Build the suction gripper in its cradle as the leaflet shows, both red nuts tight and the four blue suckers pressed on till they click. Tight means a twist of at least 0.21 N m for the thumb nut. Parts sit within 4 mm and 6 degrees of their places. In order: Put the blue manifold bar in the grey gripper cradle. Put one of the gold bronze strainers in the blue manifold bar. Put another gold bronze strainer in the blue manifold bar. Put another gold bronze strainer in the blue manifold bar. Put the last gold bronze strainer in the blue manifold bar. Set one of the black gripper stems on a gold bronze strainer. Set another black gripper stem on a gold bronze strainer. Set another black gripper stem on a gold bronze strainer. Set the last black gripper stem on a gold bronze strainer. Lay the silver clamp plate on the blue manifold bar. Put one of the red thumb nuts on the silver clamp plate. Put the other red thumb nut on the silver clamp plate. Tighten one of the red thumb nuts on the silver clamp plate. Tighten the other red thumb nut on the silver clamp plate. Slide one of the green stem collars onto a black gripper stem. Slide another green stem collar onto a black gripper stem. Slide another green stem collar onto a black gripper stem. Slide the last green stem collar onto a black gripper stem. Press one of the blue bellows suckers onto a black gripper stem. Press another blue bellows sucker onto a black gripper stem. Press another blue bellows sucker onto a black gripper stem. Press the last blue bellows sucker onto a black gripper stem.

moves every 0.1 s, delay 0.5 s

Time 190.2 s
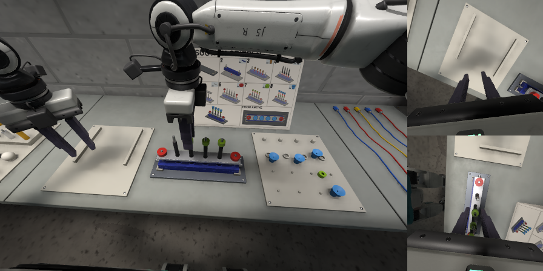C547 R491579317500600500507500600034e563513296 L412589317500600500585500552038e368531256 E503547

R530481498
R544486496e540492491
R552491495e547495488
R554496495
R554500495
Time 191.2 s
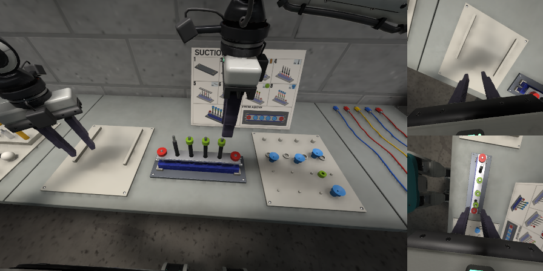C547 R518564315499600501507499600034e586507289 L412589317500600500585500552038e368530256 E503547

R553513496e534511469
R552514495
R552516495
R551517496
R550520496
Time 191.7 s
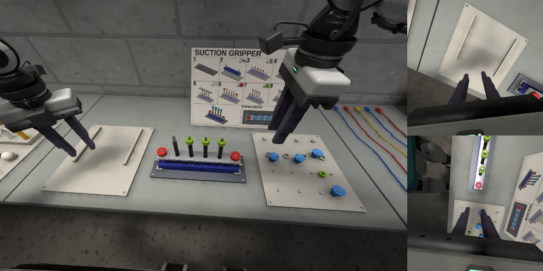C547 R548568312499600501507499600034e611513277 L412589317500600500585500552038e368530256 E503547

R549523496
R545526496
R538530497
R524532498
R511531499
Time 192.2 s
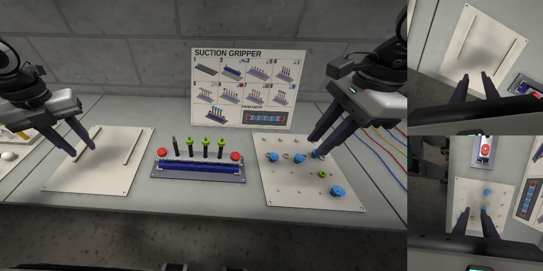C547 R576577310499600500507500600034e628522259 L412589317500600500585500552038e368530256 E503547

R504526500
R501519500
R499510500e500497499
Re500497500
hold
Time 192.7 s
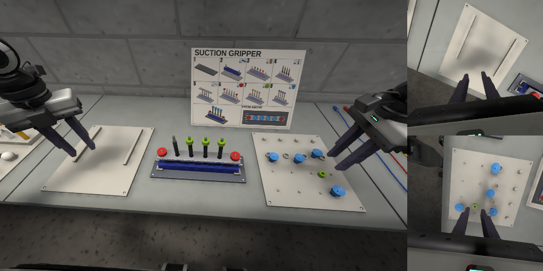C547 R596593308499600500507500600034e635530244 L412589317500600500585500552038e368531256 E503547

hold
R501500500
hold
R500500500
hold
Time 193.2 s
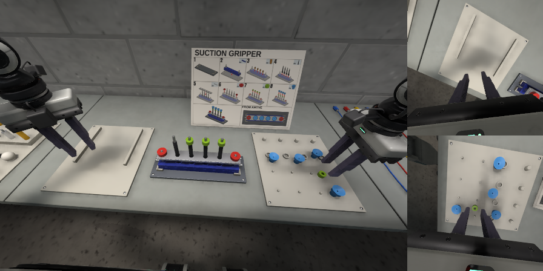C547 R596600308500600500507500600034e635532244 L412589317500600500585500552038e368530256 E503547

R500502500
R500509500
R500517499
R499522500
R500523500
R500514500
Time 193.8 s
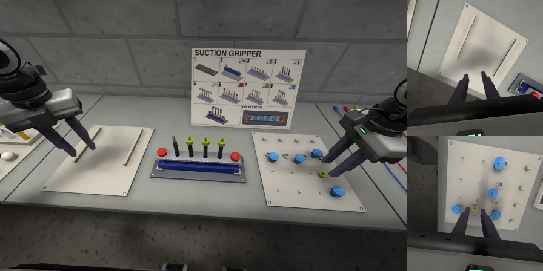C547 R596600308500600500507500600034e635532244 L412589317500600500585500552038e368530256 E503547

hold
R500500500
R500500500500500500466
hold
hold
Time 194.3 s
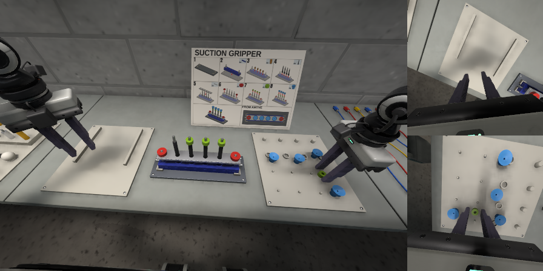C547 R596610308500600500507500600034e635534244 L412589317500600500585500552038e368530256 E503547

hold
hold
hold
hold
hold
R500489500
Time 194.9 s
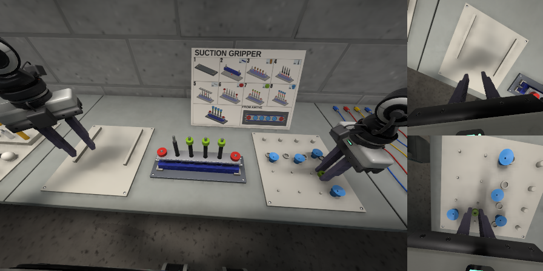C547 R596610308500600500507500600020e635534244 L412589317500600500585500552038e368530256 E503547

R500477500
R500464500
R497457500
R488456501
R478460502e493485517
R466466503e490482523
R457471503
R452477504
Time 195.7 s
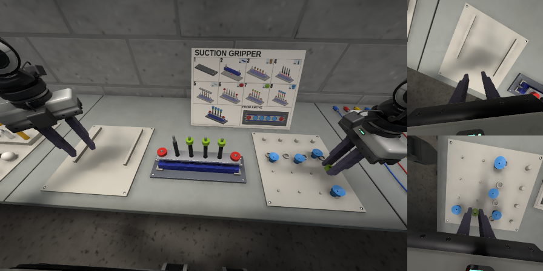C547 R596598308500600501507499600020e635533243 L412589317500600500585500552038e368530256 E503547

R450482504
R449485504
R448486505e473483532
R448487505
R448488505
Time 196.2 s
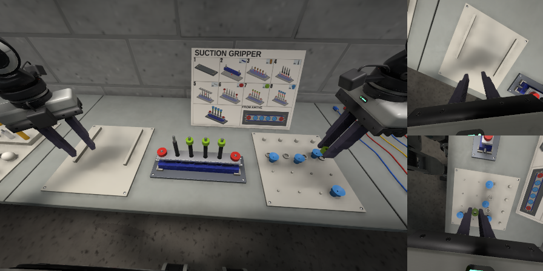C547 R579578309500600500507500600020e631525253 L412589317500600500585500552038e368530256 E503547

R447489504
R447489504
R447490505e459486523
R447491505e456486520
R447491505
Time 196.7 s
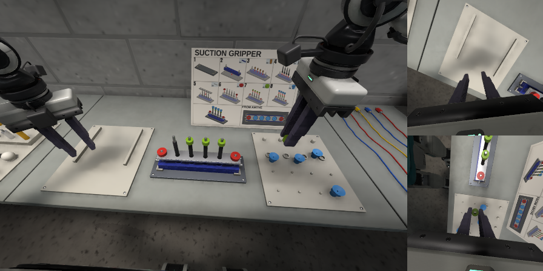C547 R551570312501600500507500600020e616516272 L412589317500600500585500552038e368530256 E503547

R447492504
R447493504
R447494505
R447497505
R449501505
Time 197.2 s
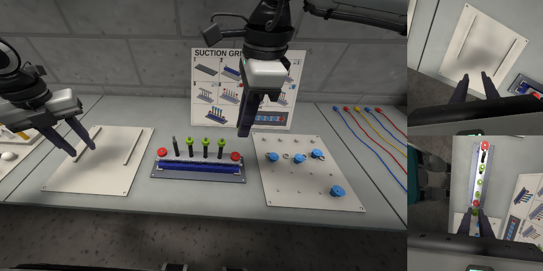C547 R522565314501600500507500600020e593508287 L412589317500600500585500552038e368530256 E503547

R457508504
R468513503
R482516503
R493516502
R499510501
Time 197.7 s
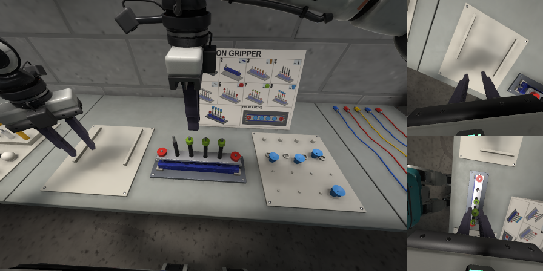C547 R492562316501600499507501600020e565505293 L412589317500600500585500552038e368530256 E503547

hold
hold
hold
hold
R500505500
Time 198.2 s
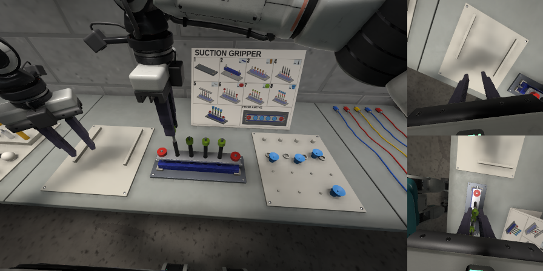C547 R480569318500600500507500600020e551509294 L412589317500600500585500552038e368530256 E503547

R500511500
R500513500
R500512500
R500511500
R500511500
R500510500
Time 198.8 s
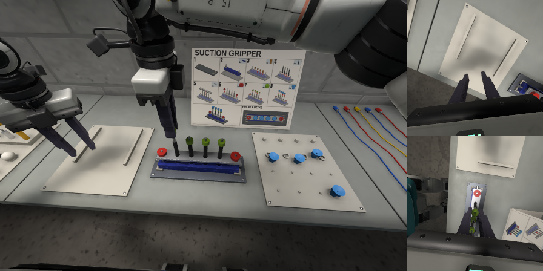C547 R480571317500600500507500600020e551510294 L412589317500600500585500552038e368530256 E503547

R500509500
hold
hold
R500502500500500500513
hold
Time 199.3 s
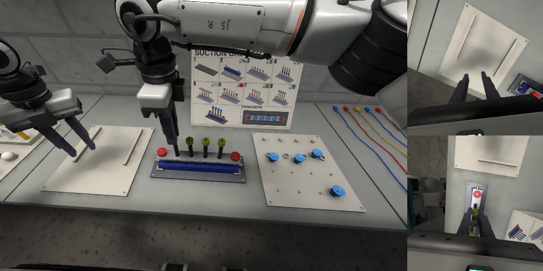C547 R480577317500600500507500600020e552513295 L412589317500600500585500552038e368530256 E503547

hold
hold
hold
hold
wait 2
R500489500
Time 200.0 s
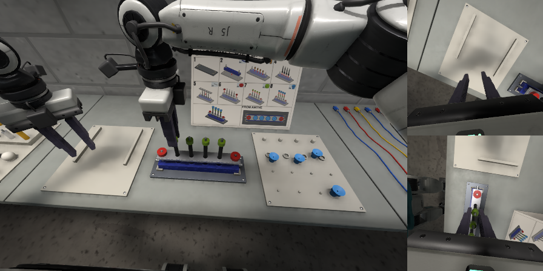C547 R480579318500600500507500600032e552514295 L412589317500600500585500552038e368531256 E503547

R501478500
R506473500500502500500
R514474501500505500510
R529479502500507500500e525485496
R542486503500509500500
R551493503500510500500
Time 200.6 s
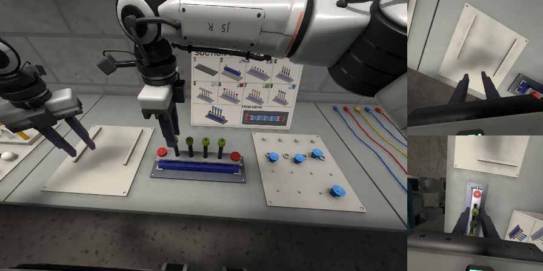C547 R480576317500600500507500600033e552513295 L412589317500600500585500552038e368530256 E503547

R554499503499510499500
R554504503499510499500
R554508503499510499500
R553511503499510500500
R552513503500509500500
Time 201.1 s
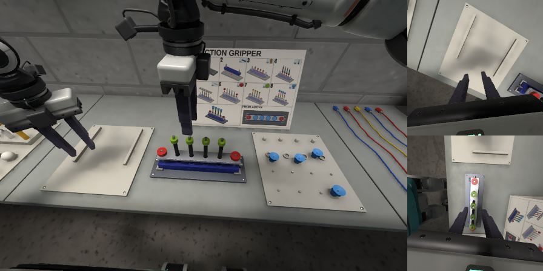C547 R495565319499600501519499598043e563506293 L412589317500600500585500552038e368530256 E503547

R552517503500510499500
R551520503499510499500e537511482
R549522503499510499500e534512481
R547525503500510499500e531515481
R543530503500510499500e528516481
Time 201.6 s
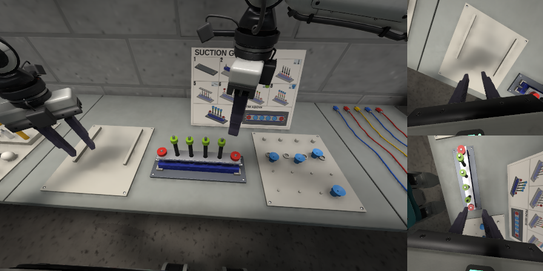C547 R525568320499600500537500593043e590508288 L412589317500600500585500552038e368530256 E503547

R537533502500509500500
R524535501500507500500
R511534501500504499500
R503528501500502499500
R500520500
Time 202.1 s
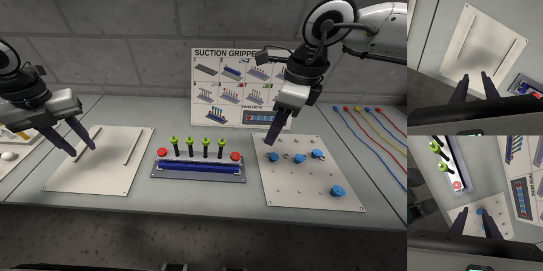C547 R552581322500600500554500584043e610516278 L412589317500600500585500552038e368531256 E503547

R500510499
R500503500
hold
hold
hold
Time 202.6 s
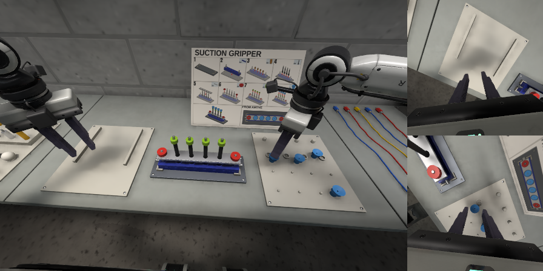C547 R561598322500600500562500579043e617524274 L412589317500600500585500552038e368531256 E503547

R500508500
R500517500
R500520499
R499518500
R500511500
R500503500
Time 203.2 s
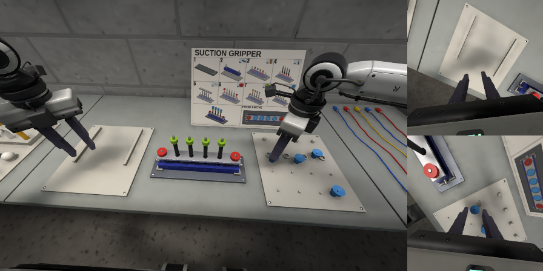C547 R561600323500600500562500579043e617526274 L412589317500600500585500552038e368530256 E503547

hold
R500500500500500500460
R500500500500500500460
R500500500500500500460
hold
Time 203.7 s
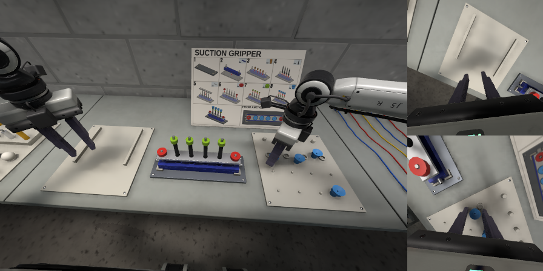C547 R561608322500600500562500579043e617529275 L412589317500600500585500552038e368530256 E503547

R500500500500500500490
R500500500500500500490
R500500500500500500490
R500500500500500500490
hold
hold
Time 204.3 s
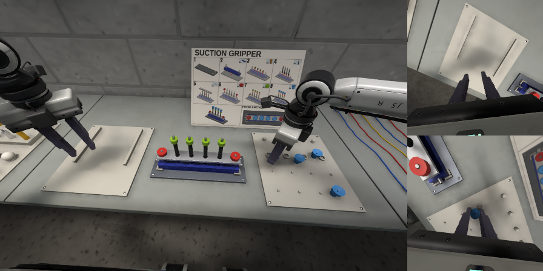C547 R561608322500600500562500579026e617529274 L412589317500600500585500552038e368530256 E503547

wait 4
R500489500
R500476500e500487498
R499462500500499500500e500482497
R497453499500497500500e498481498
R488452499500494500500e492479503
R478455499499492500500
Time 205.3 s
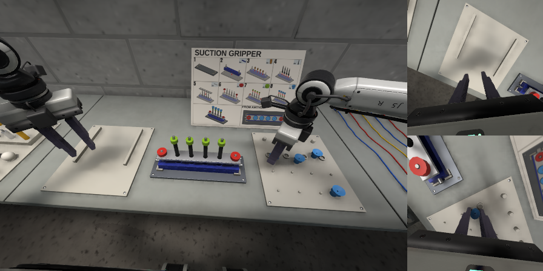C547 R561608322500600500562500579025e617529274 L412589317500600500585500552038e368531256 E503547

R466461498499491500500
R457468498500490500500
R453475498500490500500
R450479497500491500500
R448482497500491500500
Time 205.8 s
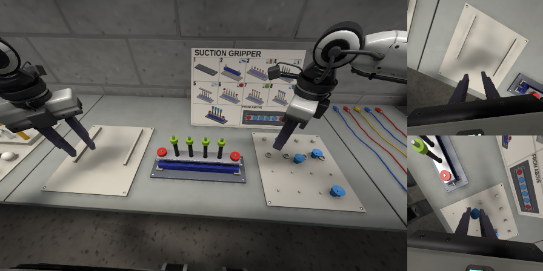C547 R557585322500600501556500583025e616520274 L412589317500600500585500552038e368530256 E503547

R448483497500490500500e459486516
R448485497500490501500e458487513
R448486497501490501500
R447487497501490501500
R447489497500490501500
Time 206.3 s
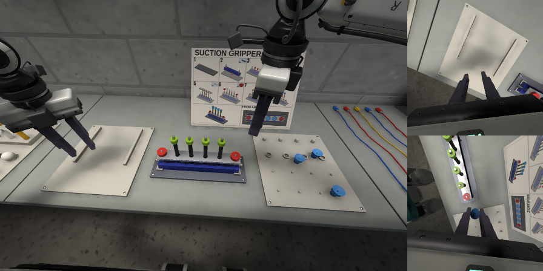C547 R532570321500600500541500591025e600511284 L412589317500600500585500552038e368530256 E503547

R447493497500491500500
R449497497501491500500
R458505498501492501500
R470512499501494501500
R484517500500496501500
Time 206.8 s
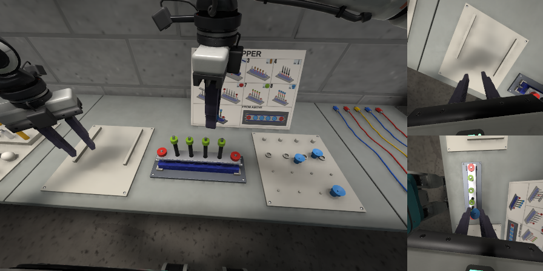C547 R503562319500600500522500597025e575505291 L412589317500600500585500552038e368530256 E503547

R494516500500497501500
R499510500
hold
hold
R500500500
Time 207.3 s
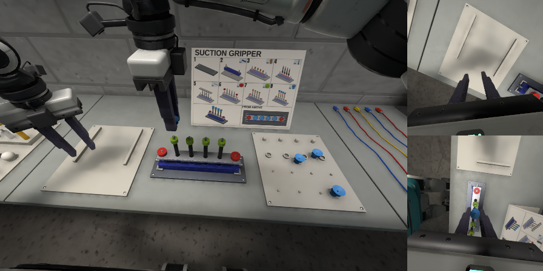C547 R481564317501600500508500600025e552506292 L412589317500600500585500552038e368530256 E503547

hold
hold
hold
R500505500
R500510500
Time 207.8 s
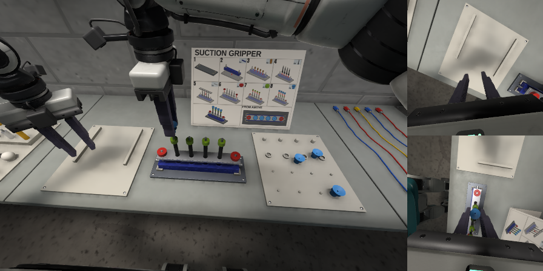C547 R480567317500600500506500600028e551508293 L412589317500600500585500552038e368530256 E503547

R501511501
R501510501
R500509500
R500508500
R500505500
hold
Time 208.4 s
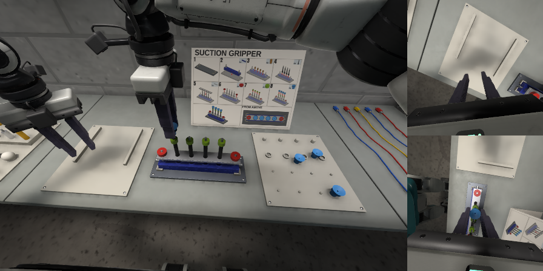C547 R480569317500600500506500600030e551509294 L412589317500600500585500552038e368530256 E503547

hold
R500504500
R500507500
R500509500
R500511500
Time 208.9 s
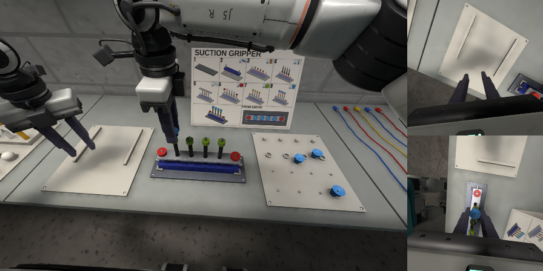C547 R481574318500600500506500600031e552511295 L412589317500600500585500552038e368531256 E503547

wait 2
R501506500
R501502500
R501500499
R500498499
hold
R500498500
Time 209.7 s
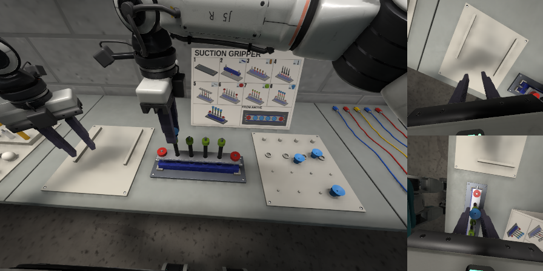C547 R480574318499600501506499600031e552511295 L412589317500600500585500552038e368531257 E503547

hold
hold
R500498499500500500517
hold
hold
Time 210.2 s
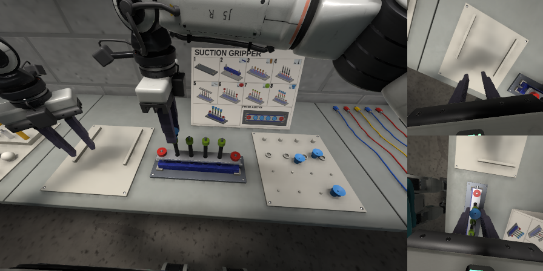C547 R480574318500600500506500600031e552511294 L412589317500600500585500552038e368530256 E503547

hold
hold
hold
hold
hold
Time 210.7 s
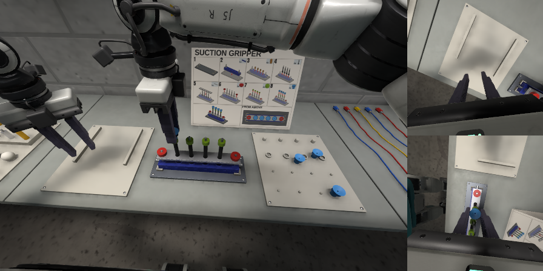C547 R481574318500600500506500600031e552511294 L412589317500600500585500552038e368530256 E503547

R503492500
R508483500
R521480498
R536483496
R547488496e545491496
R552494496
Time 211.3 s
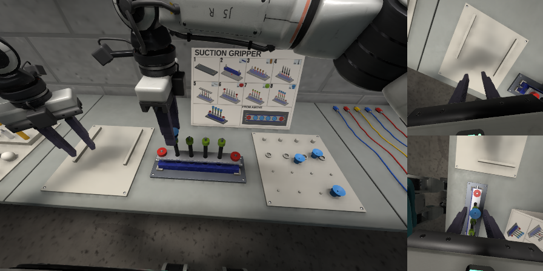C547 R481573317500600500506500600048e552511294 L412589317500600500585500552038e368530256 E503547

R554499495
R555502495
R555505497
R555507499
R554509500
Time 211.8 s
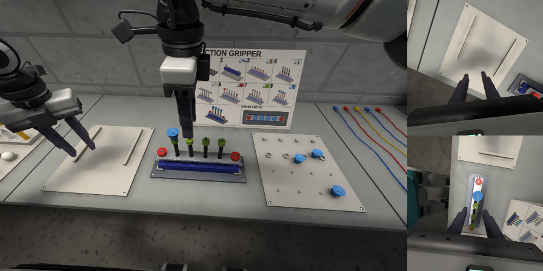C547 R495564316499600501506499600048e566506293 L412589317500600500585500552038e368530256 E503547

R554511501e541511479
R553513503e538511477
R552515505e534513477
R552517506e531516477
R551518507e527515477
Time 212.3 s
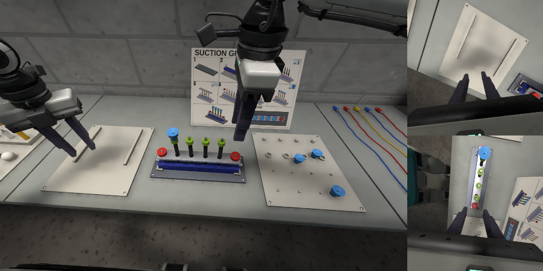C547 R525566315499600501506499600048e594509286 L412589317500600500585500552038e368531256 E503547

R550520507
R548523507
R544527507
R538531506
R524532504
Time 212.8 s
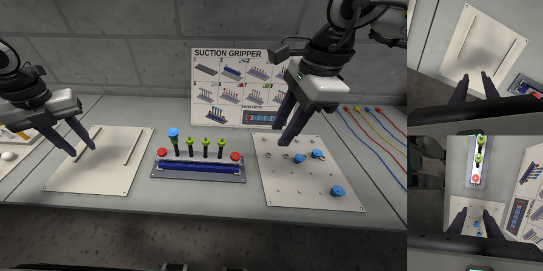C547 R554573317499600500506500600048e615517274 L412589317500600500585500552038e368531256 E503547

R511531502
R503527501
R500520501
R500510500
R500503500
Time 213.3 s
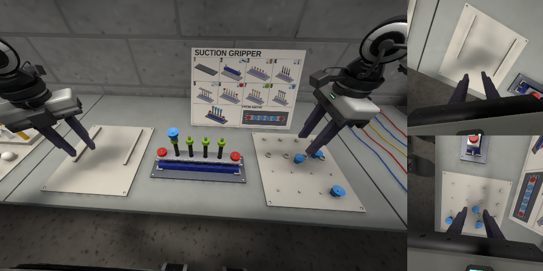C547 R579587320499600500506500600048e626526262 L412589317500600500585500552038e368530256 E503547

hold
hold
hold
R499508500
R499517499e500501500
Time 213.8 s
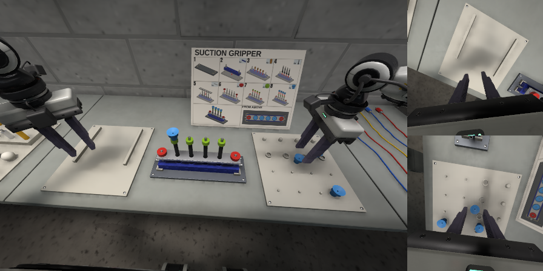C547 R582599321500600500506500600048e627530261 L412589317500600500585500552038e368530256 E503547

R500521499
R500517500
R500511500
hold
hold
R500499500500500500460
